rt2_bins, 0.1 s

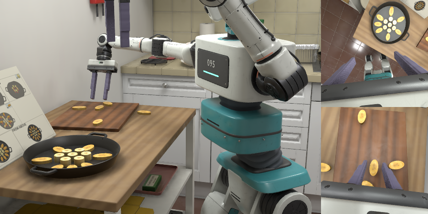R 337 -703 75, 26 34 -90, 80 -60 0, 49. L 440 -19 405, 0 0 -100, 0 -100 0, 128. Base. Camera 804 1228 556, -36 -90 -26, -93 37 -1

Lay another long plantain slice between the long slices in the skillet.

0 128 128 128 128 128 128 157 128 128 128 128 128 128 0 128 128 128
